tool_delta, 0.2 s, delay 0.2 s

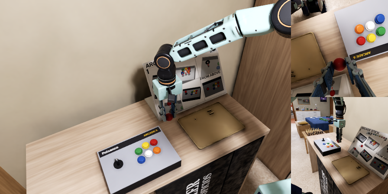R 34 656 600, 1 100 0, -93 1 -36, 33. Base. Camera 817, -7 67 74, 100 10 0

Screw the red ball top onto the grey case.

R520575499499500465493
